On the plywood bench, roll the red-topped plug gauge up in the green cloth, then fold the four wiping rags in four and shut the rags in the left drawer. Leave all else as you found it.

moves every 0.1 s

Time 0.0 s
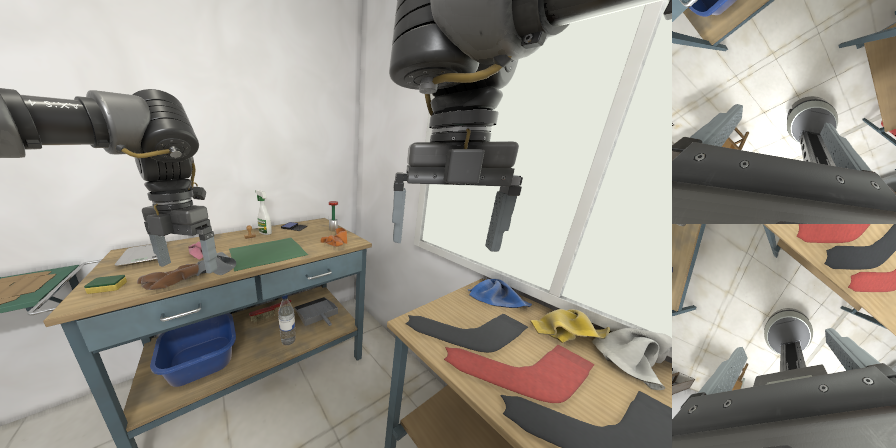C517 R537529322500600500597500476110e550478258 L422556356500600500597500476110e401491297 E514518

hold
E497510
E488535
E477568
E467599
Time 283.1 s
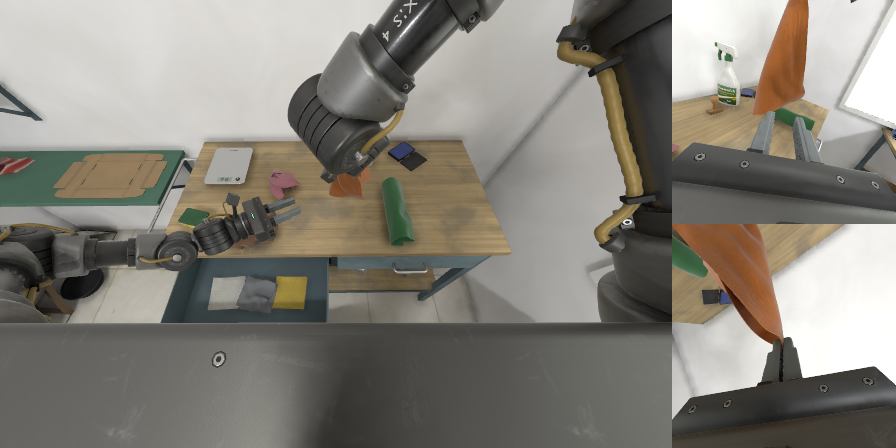C559 R508579366501548588405474515002e536493311 L473624342587507548548500412026e363587287 E500559

hold
hold
hold
hold
hold
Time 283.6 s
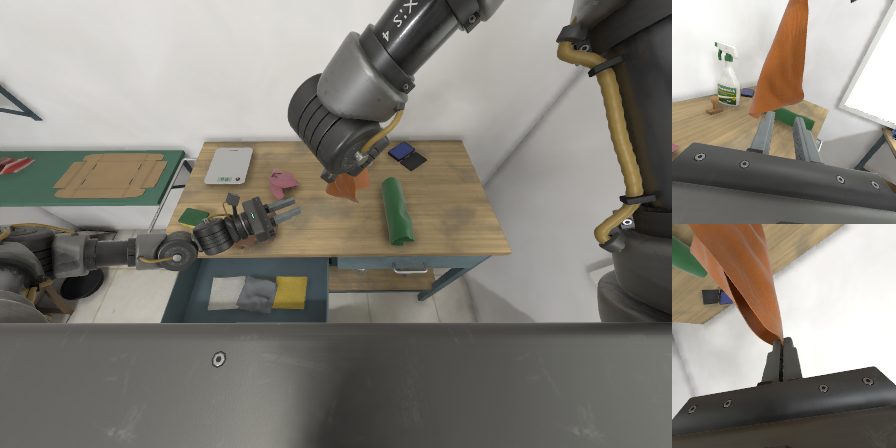C559 R508579366501548588405474515002e536493311 L473624342587507548548500412026e363587287 E500559

hold
hold
hold
hold
hold
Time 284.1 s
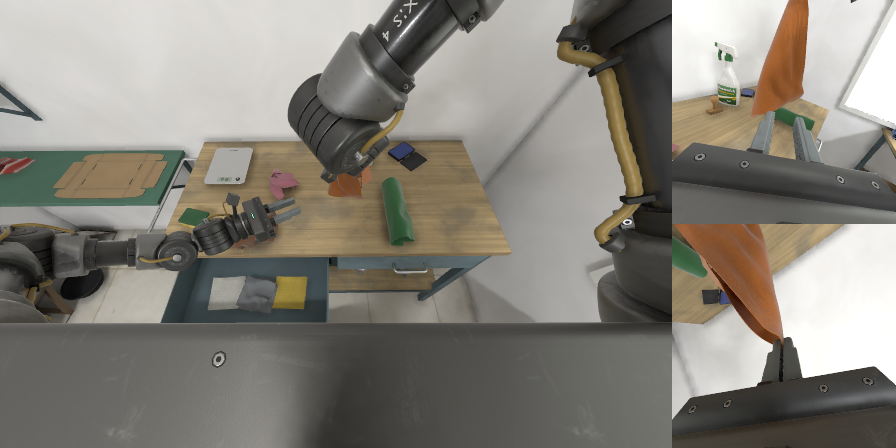C559 R508579366501548588405474515002e536493311 L473624342587507548548500412026e363587287 E500559

hold
hold
hold
hold
hold
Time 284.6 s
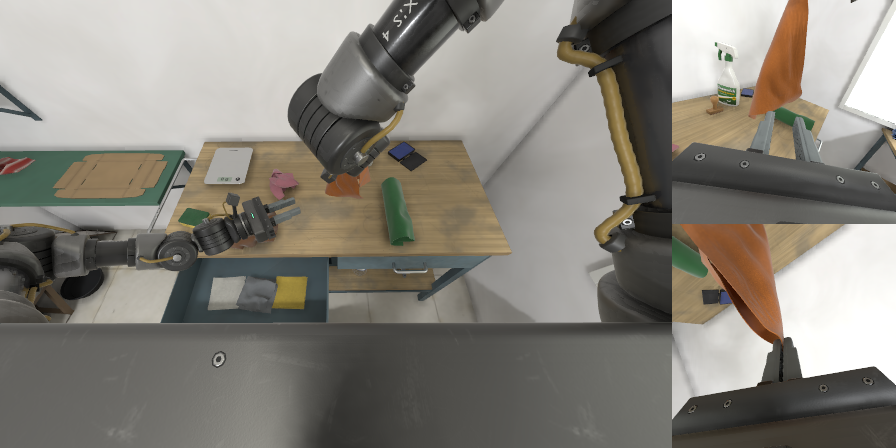C559 R508579366501548588405474515002e536493311 L473624342587507548548500412026e363587287 E500559

hold
hold
hold
hold
hold
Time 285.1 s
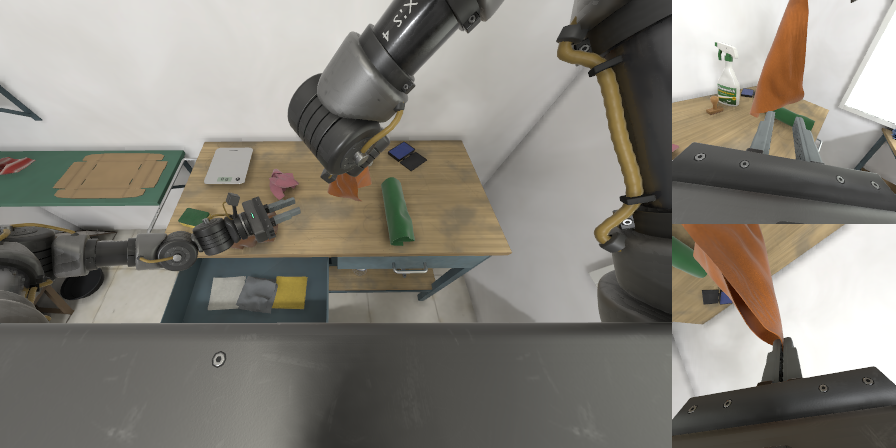C559 R508579366501548588405474515002e536493311 L473624342587507548548500412026e363587287 E500559

hold
hold
hold
hold
hold
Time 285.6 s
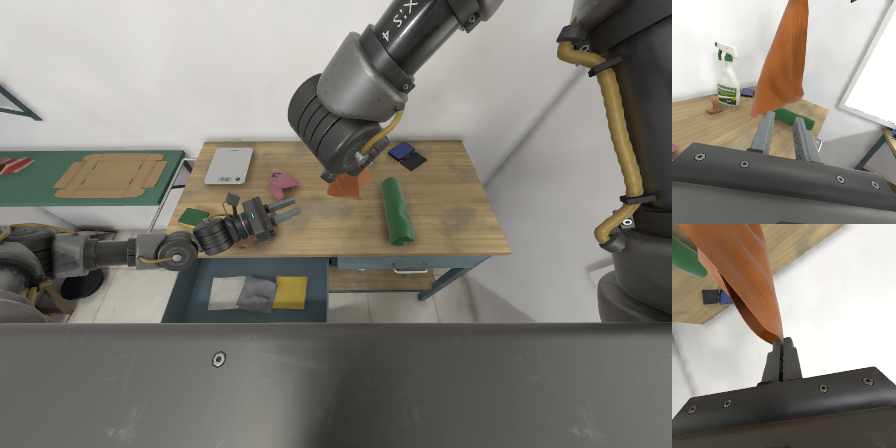C559 R508579366501548588405474515002e536493311 L473624342587507548548500412026e363587287 E500559

hold
hold
hold
hold
hold
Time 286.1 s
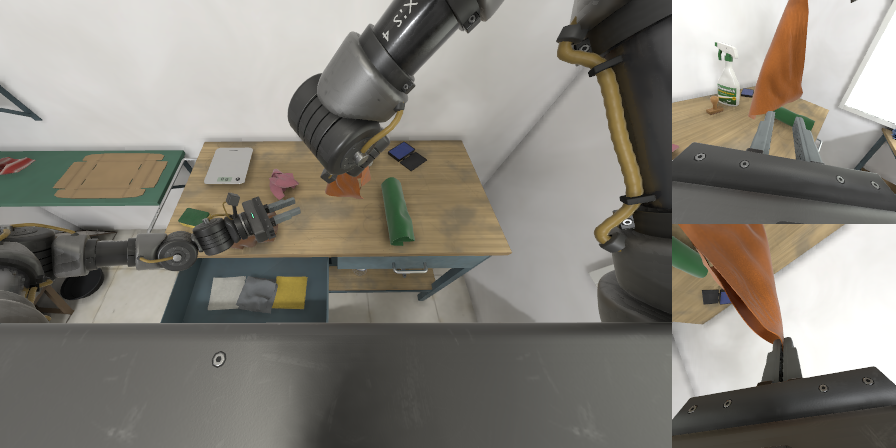C559 R508579366501548588405474515002e536493311 L473624342587507548548500412026e363587287 E500559

hold
hold
hold
hold
hold
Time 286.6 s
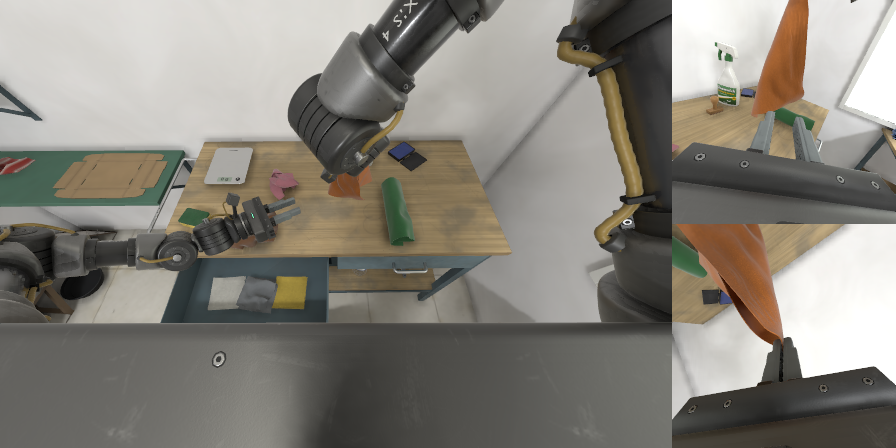C559 R508579366501548588405474515002e536493311 L473624342587507548548500412026e363587287 E500559

hold
hold
hold
hold
hold
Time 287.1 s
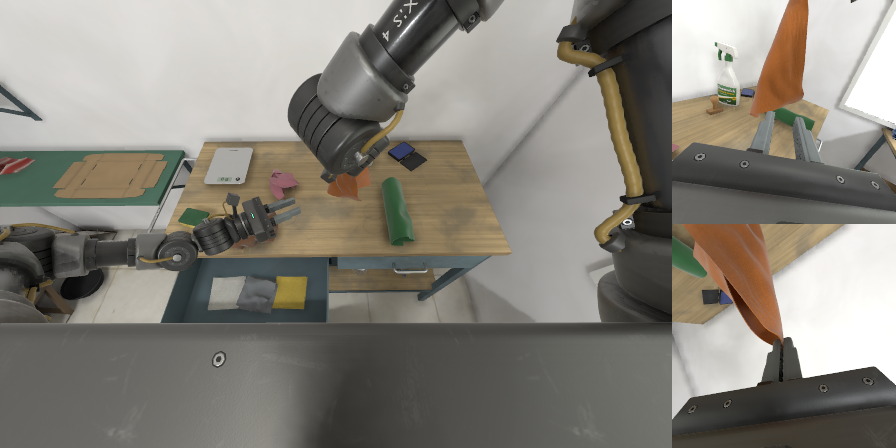C559 R508579366501548588405474515002e536493311 L473624342587507548548500412026e363587287 E500559

hold
hold
hold
hold
hold
hold
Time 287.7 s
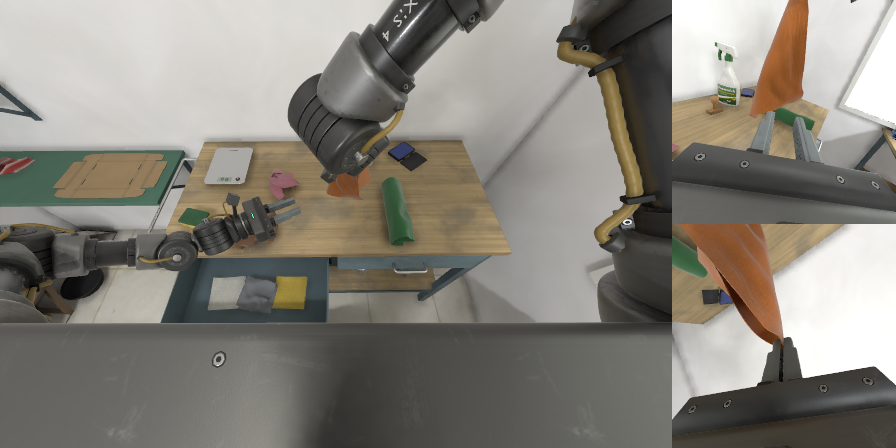C559 R508579366501548588405474515002e536493311 L473624342587507548548500412026e363587287 E500559

hold
hold
hold
hold
hold
hold
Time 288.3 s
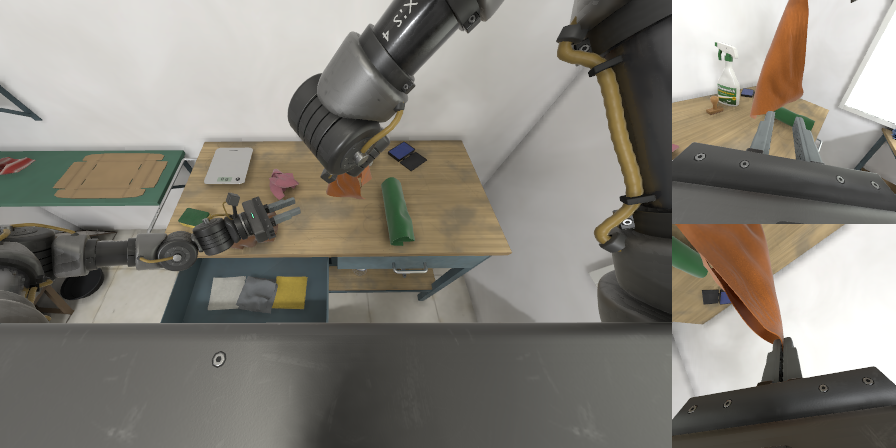C559 R508579366501548588405474515002e536493311 L473624342587507548548500412026e363587287 E500559

R501500499499501500500
R502501499499503501500
R504501500498506502500
R505502500498509503500e494499497
R507503499496512503500
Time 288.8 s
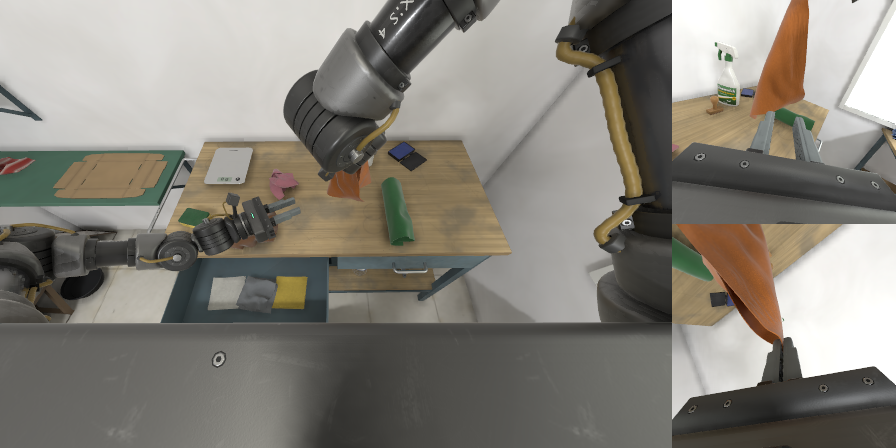C559 R509580366506550586407472523002e535493311 L473624342587507548548500412026e363587287 E500559

R508503498496514504500
R510503498495516505500
R511504498495518506500
R511505498494519506500
R510505497494519506500
